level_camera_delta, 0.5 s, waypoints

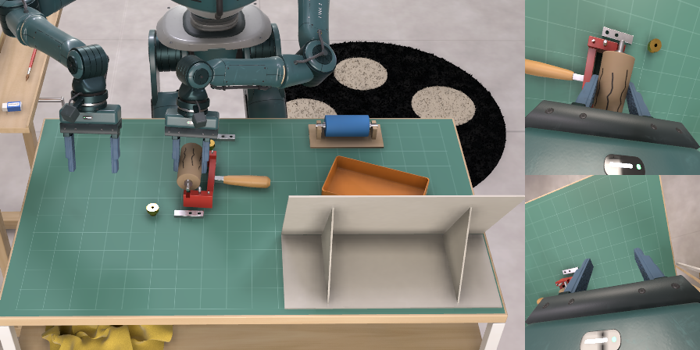R -315 1182 1262, 0 93 -37, -100 1 4, 74. L -135 1289 1377, -5 93 -37, -100 -5 2, 49. Base. Camera 1344, 1 69 72, 100 -2 0

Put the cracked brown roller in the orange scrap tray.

R500500500 L502458500499494501490 B500500500
